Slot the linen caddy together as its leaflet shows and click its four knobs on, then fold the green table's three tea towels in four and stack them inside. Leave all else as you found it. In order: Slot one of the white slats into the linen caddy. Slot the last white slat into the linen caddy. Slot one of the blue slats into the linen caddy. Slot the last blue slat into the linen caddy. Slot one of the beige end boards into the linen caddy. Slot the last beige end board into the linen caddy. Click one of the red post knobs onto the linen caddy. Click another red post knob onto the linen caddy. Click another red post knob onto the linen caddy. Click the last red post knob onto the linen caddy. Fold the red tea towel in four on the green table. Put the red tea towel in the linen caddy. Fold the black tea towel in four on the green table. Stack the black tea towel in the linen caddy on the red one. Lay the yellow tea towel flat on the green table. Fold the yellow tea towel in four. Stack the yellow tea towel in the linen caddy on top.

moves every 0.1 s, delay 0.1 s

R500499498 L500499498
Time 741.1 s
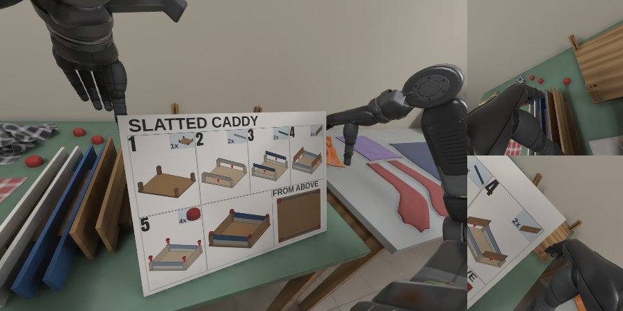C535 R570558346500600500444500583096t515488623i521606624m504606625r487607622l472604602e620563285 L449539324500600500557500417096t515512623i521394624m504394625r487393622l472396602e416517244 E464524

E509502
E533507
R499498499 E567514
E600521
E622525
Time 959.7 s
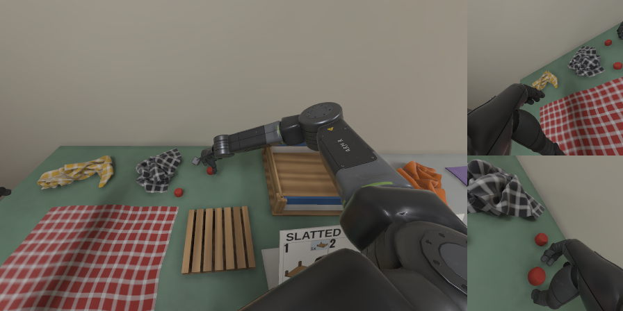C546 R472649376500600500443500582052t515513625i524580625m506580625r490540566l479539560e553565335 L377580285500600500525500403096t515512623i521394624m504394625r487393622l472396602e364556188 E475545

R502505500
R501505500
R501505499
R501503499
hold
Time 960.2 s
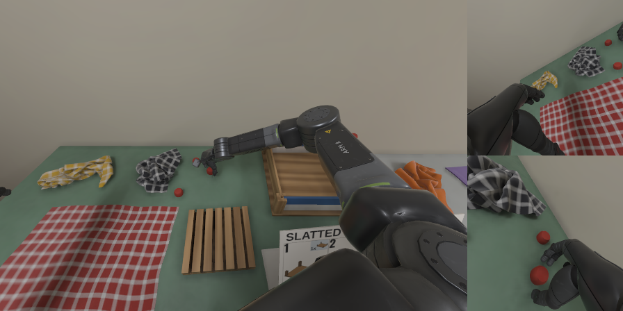C546 R472652376500600500443500582052t515513625i524580625m506580625r490540566l479539560e553567335 L377580285500600500525500403096t515512623i521394624m504394625r487393622l472396602e364556188 E475545

hold
Rt500502500i500498500m500498500
Rt500505500i500495500m500495500
hold
Rt500505500i500495500m500495500
Rt500504500i500495500m500496500
Rt500504500i500495500m500496500
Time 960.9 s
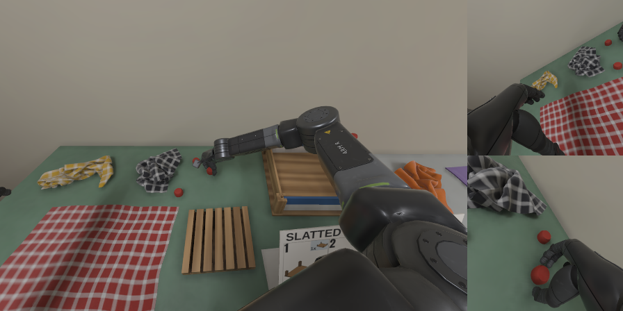C546 R472653376500600500443500582043t515517625i524576625m506575625r490540566l479539560e553567335 L377580285500600500525500403096t515512623i521394624m504394625r487393622l472396602e364556188 E475545

Rt500504500i500495500m500496500
Rt500505500i500495500m500496500
Rt500505500i500495500m500496500
Rt500501500i500498500m500496500
Rt500505499i499497500m500499500
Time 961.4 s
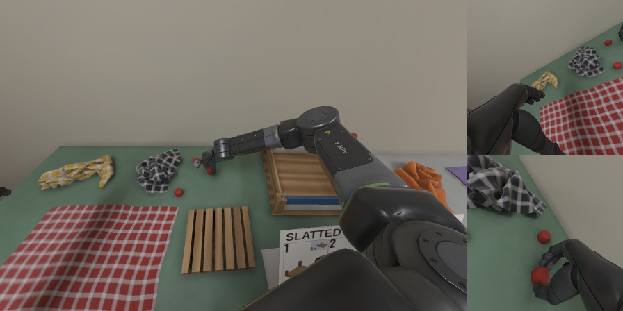C546 R472653376500600500443500582031t515523625i524568626m506569625r490540566l479539560e553567335 L377580285500600500525500403096t515512623i521394624m504394625r487393622l472396602e364556188 E475545

Rt501517496i499492498m500494498r500500498l500500498
Rt503529491i498487496m499489496r500500497
Rt503532488i498484494m499486494l501500497
Rt504532489i498483495m499485494r500500497
Rt503530489r500500497l501501498
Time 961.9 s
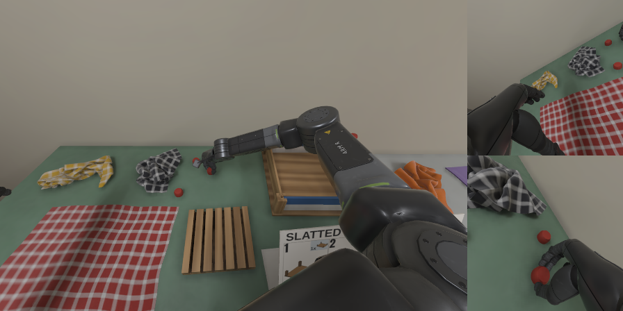C546 R472653376500600500443500582027t515526624i524568625m506568625r490540563l479539557e553567335 L377580285500600500525500403096t515512623i521394624m504394625r487393622l472396602e364556188 E475545

Rm500485494l500500498
Rr500500497l500500498
hold
Rt504530489i496482494r500501497l500501498
hold
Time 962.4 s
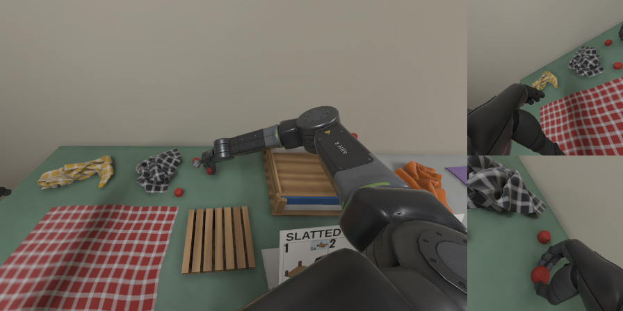C546 R472653376500600500443500582027t515526624i525567626m506568625r490540559l479540554e553567335 L377580285500600500525500403096t515512623i521394624m504394625r487393622l472396602e364556188 E475545

R501498500
R501493500r499501498l500501498
R501486500
R501478499
R502471499r500502499e504481502
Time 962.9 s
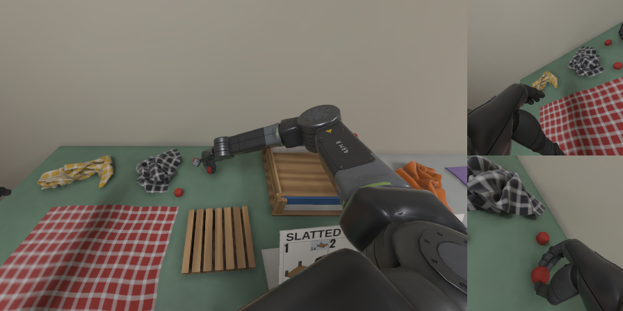C546 R472651376500600500443500582027t515526624i524567626m506567625r490541557l478541552e553566335 L377580285500600500525500403096t515512623i521394624m504394625r487393622l472396602e364556188 E475545

R502466499
R504462499500499500500
R509462498500497500500
R516464497499497500500
R522468496499497500500
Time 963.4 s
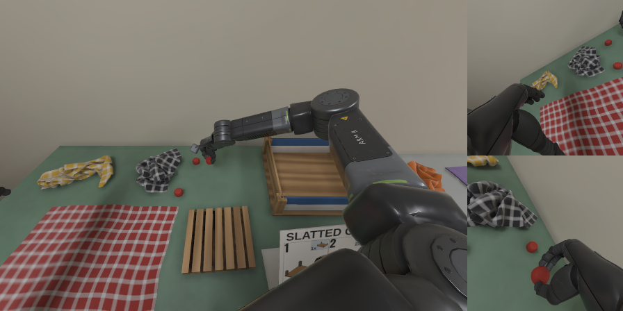C546 R473633375500600501441500581027t515526624i524567626m506567625r490543556l478541551e559555335 L377579285500600500525500403096t515512623i521394624m504394625r487393622l472396602e365556188 E475545

R526470495500496500500e527481493
R530474494500496500500
R532476493500496500500
R535482492499496499500
R536486492499496500500
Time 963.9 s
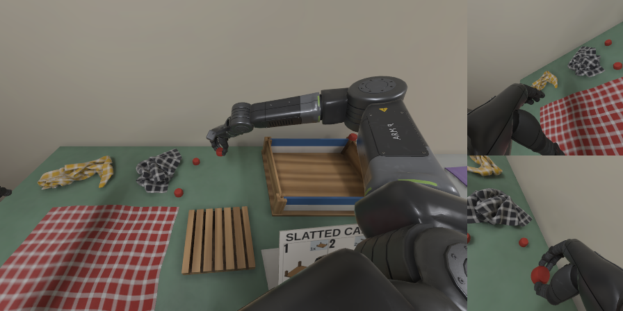C546 R486618373500600500436500577027t515526624i524567626m506567625r490543556l478541551e575547330 L377580285500600500525500403096t515512623i521394624m504394625r487393622l472396602e364556188 E475545

R537490492500496500500
R538493492500496500500
R538495492500495500500
R539496492499495500500
R538496492499495500500
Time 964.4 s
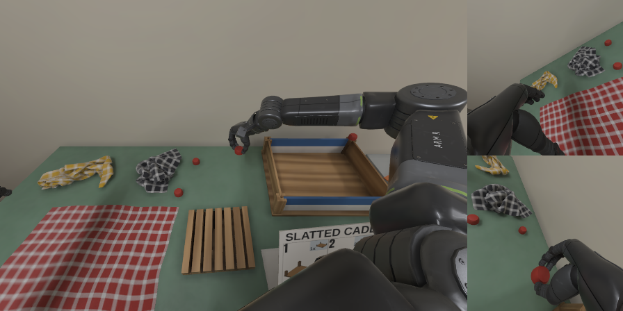C546 R503614369500600500431500573027t515526624i524567626m506567625r490543556l478541551e593547320 L377580285500600500525500403096t515512623i521394624m504394625r487393622l472396602e364556188 E475545

R538496492500496500500
R538497492500496500500
R538497492500496499500
R538497492499496499500
R538498492499496500500
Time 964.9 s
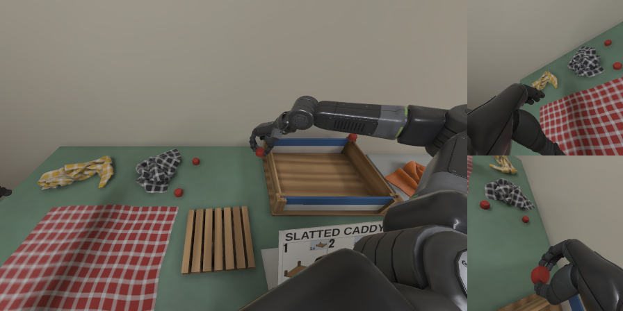C546 R525612364500600500425500566027t515526624i524567626m506567625r490543556l478541551e608551306 L377580285500600500525500403096t515512623i521394624m504394625r487393622l472396602e364556188 E475545

R538498493500496500500
R538498493500496500500
R538498492500496500500
R538498493500496500500
R537499493499496499500e510512473
